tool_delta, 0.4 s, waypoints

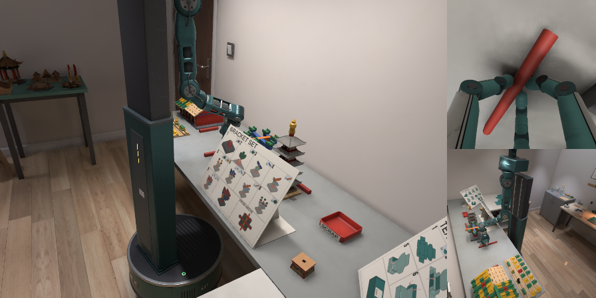R 61 711 1389, 0 100 0, 44 0 -90, 19, tips 0 -23 152, 13 8 150, -13 8 150. Base. Camera 729, 2 45 89, 100 -5 0

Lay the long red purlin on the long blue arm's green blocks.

R501500451500500500485t500507497i497498498m504498498
